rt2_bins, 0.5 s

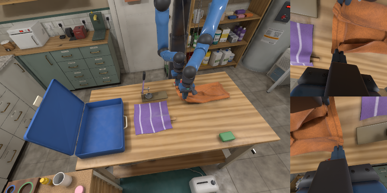R 438 -169 94, 12 0 -99, -1 -100 0, 3. L 573 -158 94, 0 0 -100, 1 100 0, 4. Base. Camera 1157 -458 837, -66 2 -75, 13 99 -8

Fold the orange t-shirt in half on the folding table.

0 128 128 164 128 128 128 248 129 128 164 128 128 128 252 128 128 128
